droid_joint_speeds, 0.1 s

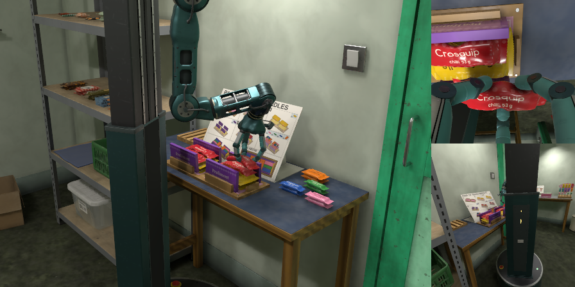R joints -29 -10 113 35 -109 106, 230 130 127, -11 -21 -97, 46 -88 13, 37, tips 0 -26 152, 23 13 152, -24 14 152. Torso joints 824. Base. Camera 614 -1328 730, -30 89 -34, 95 32 1

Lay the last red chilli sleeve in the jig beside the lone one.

[-0.88, 0.09, -0.21, -0.04, 0.18, 0.76, 0.76, 0.000, -0.001, 0.014, 0.000, 0.000, 0.000, 0.000, 0.000, 0.000, 0.000, 0.000, 0.000, 0.00]
